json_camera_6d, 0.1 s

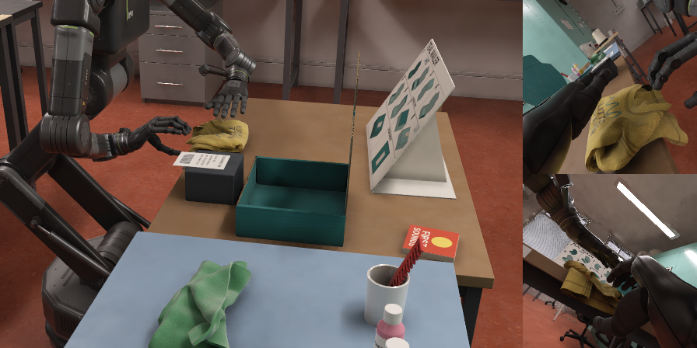R -215 -90 1834, 92 38 5, 36 -82 -44, 60, tips 15 9 124, 21 84 125, 4 84 125, -13 85 122, -28 87 109. L -98 -127 1834, -7 100 -4, 9 4 99, 30, tips 56 -104 74, 27 -143 97, 5 -154 101, -17 -145 97, -40 -123 85. Base. Camera 1468, 3 -90 -43
{"right": {"position": [-0.215, -0.090, 1.834], "rotation": [0.125, -0.424, 0.897, 0.365, -0.821, -0.439], "gripper": 0.060, "thumb": [0.015, 0.009, 0.124], "index": [0.021, 0.084, 0.125], "middle": [0.004, 0.084, 0.125], "ring": [-0.013, 0.085, 0.122], "little": [-0.028, 0.087, 0.109]}, "left": {"position": [-0.098, -0.127, 1.834], "rotation": [-0.993, -0.066, 0.094, 0.091, 0.044, 0.995], "gripper": 0.030, "thumb": [0.056, -0.104, 0.074], "index": [0.027, -0.143, 0.097], "middle": [0.005, -0.154, 0.101], "ring": [-0.017, -0.145, 0.097], "little": [-0.040, -0.123, 0.085]}, "base": [0.000, 0.000, 0.000]}

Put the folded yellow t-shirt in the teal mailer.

{"right": {"position": [-0.209, -0.090, 1.835], "rotation": [0.134, -0.418, 0.899, 0.339, -0.833, -0.438], "gripper": 0.060, "thumb": [0.015, 0.009, 0.124], "index": [0.021, 0.084, 0.125], "middle": [0.004, 0.084, 0.125], "ring": [-0.013, 0.085, 0.122], "little": [-0.028, 0.086, 0.109]}, "left": {"position": [-0.088, -0.156, 1.839], "rotation": [-0.997, -0.057, 0.060, 0.057, 0.036, 0.998], "gripper": 0.029, "thumb": [0.056, -0.104, 0.074], "index": [0.027, -0.144, 0.097], "middle": [0.005, -0.154, 0.102], "ring": [-0.017, -0.145, 0.097], "little": [-0.039, -0.123, 0.085]}, "base": [0.000, 0.000, 0.000]}
